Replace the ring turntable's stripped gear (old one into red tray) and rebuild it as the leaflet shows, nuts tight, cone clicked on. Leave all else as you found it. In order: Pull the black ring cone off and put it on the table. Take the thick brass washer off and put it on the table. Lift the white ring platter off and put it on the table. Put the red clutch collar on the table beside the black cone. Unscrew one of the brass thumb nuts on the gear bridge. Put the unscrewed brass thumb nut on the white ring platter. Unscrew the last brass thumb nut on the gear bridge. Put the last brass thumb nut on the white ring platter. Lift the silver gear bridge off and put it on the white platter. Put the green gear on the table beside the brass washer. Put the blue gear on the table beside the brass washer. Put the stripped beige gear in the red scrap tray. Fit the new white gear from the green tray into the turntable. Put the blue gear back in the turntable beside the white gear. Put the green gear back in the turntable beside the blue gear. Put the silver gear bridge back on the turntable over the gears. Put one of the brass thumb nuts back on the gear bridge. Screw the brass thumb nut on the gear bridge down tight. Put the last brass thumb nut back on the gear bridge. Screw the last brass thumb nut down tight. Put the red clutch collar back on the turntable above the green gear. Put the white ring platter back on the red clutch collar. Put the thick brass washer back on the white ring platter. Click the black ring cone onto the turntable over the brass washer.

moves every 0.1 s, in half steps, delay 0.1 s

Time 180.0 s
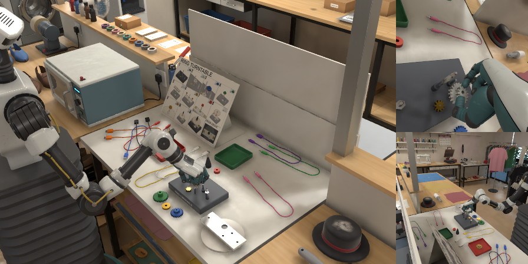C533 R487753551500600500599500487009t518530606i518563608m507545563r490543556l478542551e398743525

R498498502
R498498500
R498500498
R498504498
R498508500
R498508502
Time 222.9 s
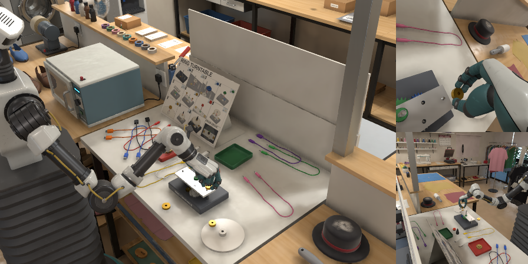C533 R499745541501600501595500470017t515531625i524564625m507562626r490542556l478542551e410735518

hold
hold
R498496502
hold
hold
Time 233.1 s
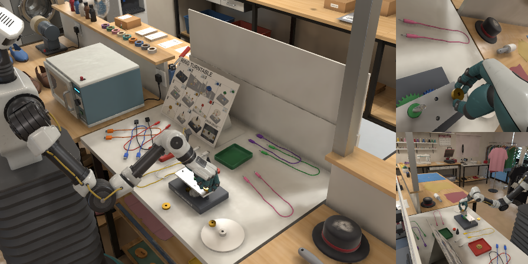C533 R498750544500600501593500464017t514529624i524562626m506560625r490542556l478541551e407737523

R498496506498622502500
R498496506498602502500t503507499i499496499m500497499r500499500
R498496506498566500500t501500500i499500500m500499500l500499501
R498496504498526500500t500498500i500502500m500502500
R498496504498496500500t501496500i500504500m500504500
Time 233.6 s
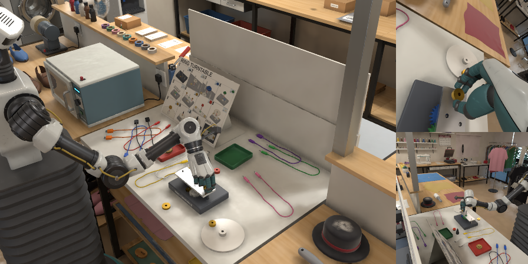C533 R498750544500600500537500407019t513528624i524562626m506561626r490542556l478542551e416730545

R498496504500460502500t501494500i500508500m500508500r500499502l501500501
R498498504500420502500t501496500m500508500r500499504l501499504
R498496500500390500500t501500500i500503500m500506499l501499503
R496496498500380498500m500501500r500499506l500498505
R496494500502382500500l500499504
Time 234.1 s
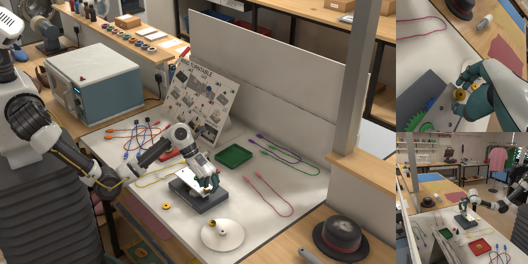C533 R499750544500600500583500444032t514523624i524570626m506571625r490541560l478540555e410736536

R496496502502384500500r500500504l500499504
R498494504502388500500m500499500r500500502
R496496504502388500500r500500502
R498494502502390500500l501500501
R498496500502396500500
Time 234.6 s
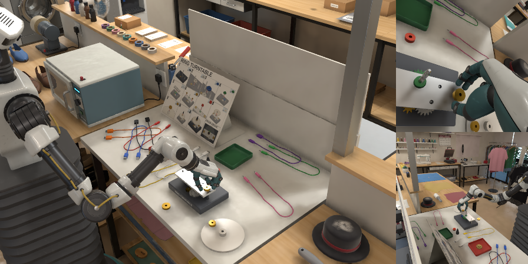C533 R498750544500600499591501542030t515525624i524569626m506569626r490540565l478539559e408732504

R500494500502398500500
R498494500502400500500
R500494500502400502500
R500496500502398502500t500505500i500493500m500495500
R500496502502396502500
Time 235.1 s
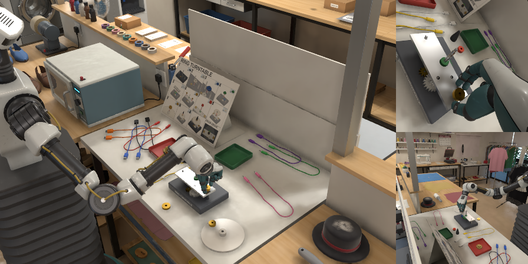C533 R498750544500600499522501597029t515525624i524569626m506569626r490540566l479539560e419720499

R498496500502402500500t500505500i500493500m500494500
R496494502502436500500t501500500i500493500m500494500
R496494502500474500500i499497499m500494500
Rm500494500
Rt500503499i499495498m500499499
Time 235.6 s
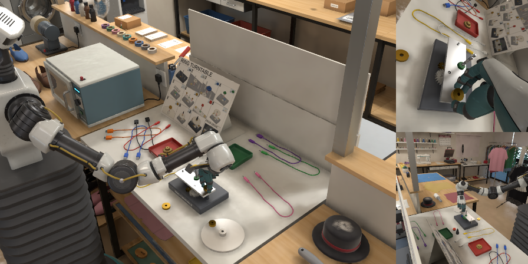C533 R499750545500600500466500594020t515526625i524562626m506560626r490540566l479539560e432712516

Rt500509498i499492498m500497498r500500499l500500499
R496496500498524500500t501514497i499490498m500494497r500500497l500500497
R496496500498564500500t501516495i498489497m500493496l501500497
R496496498500592500500t502516496r500500497
R496496500500600500500r500500497l501501497
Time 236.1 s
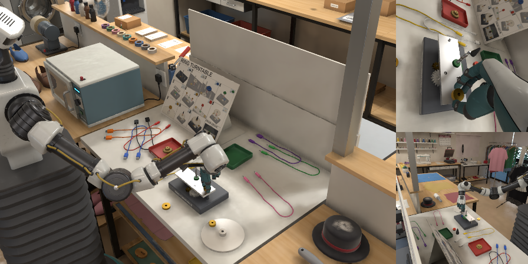C533 R499750544500600499495501600017t514528624i524560626m506560625r490540563l479539557e428715510

R496496500500602500500m499492497
R496496502500602498500t504515496r500500497l500500498
R494496502500602498500t505515496r500500497l500500498
R494496504500604498500
R496496504500608498500
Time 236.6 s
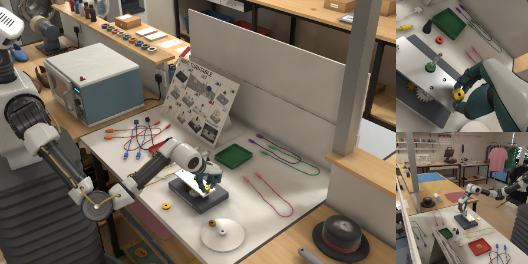C533 R499750544499600500575501566017t513528624i524561626m506561625r490540559l479539553e413724495

R496496504500610498500r500501498l500501498
R496496504500612500500
R496496504498612500500
R496496504498616500500t505515496r499501499l500501499
R496496504498620500500
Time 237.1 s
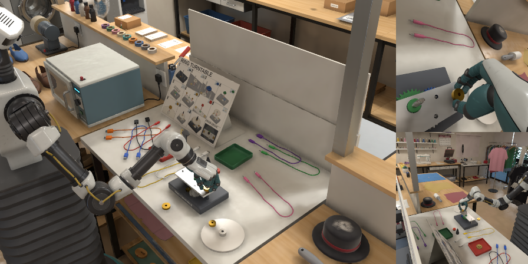C533 R499750544500600501597500474017t514528624i524561626m506560625r491541557l479541551e407737519

R496496504498622500500
R498496506498616500500t503511497i499492497m500495497r500501500
R498496506498582500500t501504499i500497499m500498499
R498496504498546500500t500499500i500501500m500501500r500499500
R498496504500510500500t501497500i499503500m500503500r500499500
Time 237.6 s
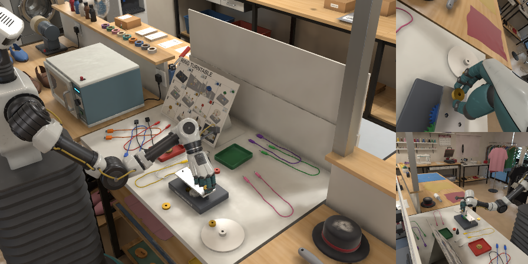C533 R498750544500600500540500408019t513528624i525561626m506561625r490542556l478541551e415731544

R498496504500482502500t501495500i499505500m500504500
R498496502500440502500t501494500i499509499m500507499r500500503l500499504
R498496502500402500500t501499500i500507499m501507499r500499504l500499503
R496496500500384500500i500503500m501505500r500499507l501498506
R496494500500380500500m500501500l500499503
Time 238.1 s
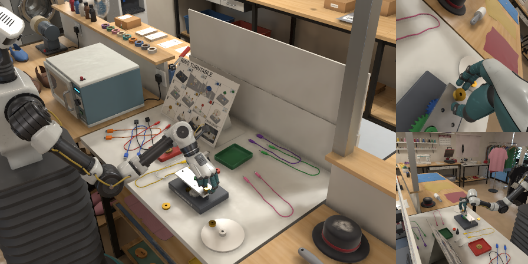C533 R498751545499600500577500436032t515523624i523570625m506570625r490541559l478540554e411735538

R496494502502382498500m500499500r500500504l500500503
R498496502502386498500t500501500i500499500r500500502l500500502
R498496502502388500500m500499500r500500502
R496494502502388502500r500500502l501500502
R496494502502392502500
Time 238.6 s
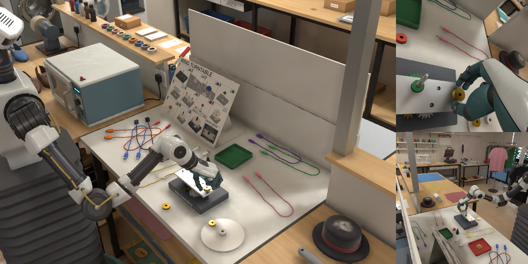C533 R498750544500600499594501533030t515525624i524569626m506569625r490540565l478539558e408734508

R498496502502398500500
R500494502504400500500
R500494500504400500500
R500494498502400500500t500503500i500495499m500497500
R500496500502396502500t500505500i500493499m500496500
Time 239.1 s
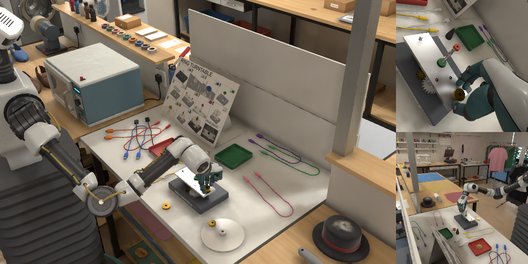C533 R498750544500600499531501595029t515525624i524569626m506569625r490540566l479540559e417721497

R500496502500396502500i500494500m500496500
R498494504502416500500t500504500i500498500m500496500
R496494502500456500500t500499500i500501500m500496500
Ri500502500m500496501
Rm500496500
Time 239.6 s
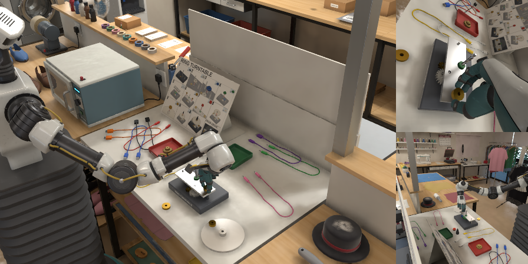C533 R499750544500600500466500594022t516527625i524564625m506563625r490540566l479540559e431712515

Rt499506498i500497499m500499499
R496498500500508500500t500511498i499495499m500497498r500500497l500500498
R496498500500542500500t501512498i499494499m500497498
R496496502500580500500t501510498i499497499r500500497l501500497
R494496502500600500500t501511497i500496499m500495498r500500497
